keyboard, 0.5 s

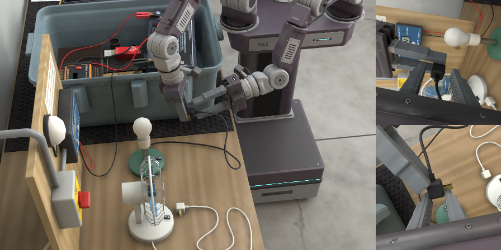R -30 1169 1161, 20 98 -3, -13 0 -99, 25. L 12 1161 1173, -92 18 -34, 21 98 -3, 46. Camera 2036, -1 72 69, 100 2 0

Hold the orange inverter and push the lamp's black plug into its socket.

R> x25 L> a9 f2 s9
